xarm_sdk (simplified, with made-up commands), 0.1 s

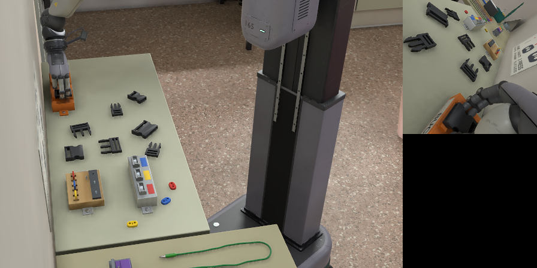R 471 -391 40, 3 -1 -100, 52 86 1, 30, tips 12 17 104, 19 59 105, 5 59 105, -8 37 47. Base. Camera 1320 966 1058, -58 -56 -59, -71 70 3
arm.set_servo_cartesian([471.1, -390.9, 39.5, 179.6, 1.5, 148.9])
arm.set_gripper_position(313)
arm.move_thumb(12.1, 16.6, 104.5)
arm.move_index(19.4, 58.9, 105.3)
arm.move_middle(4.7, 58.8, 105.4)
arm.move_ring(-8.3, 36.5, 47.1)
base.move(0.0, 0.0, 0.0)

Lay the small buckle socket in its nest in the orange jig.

arm.set_servo_cartesian([470.8, -390.7, 38.5, 179.6, 1.6, 149.0])
arm.set_gripper_position(311)
arm.move_thumb(12.1, 15.6, 104.5)
arm.move_index(19.3, 59.9, 105.3)
arm.move_middle(4.7, 59.8, 105.4)
arm.move_ring(-8.2, 36.6, 47.1)
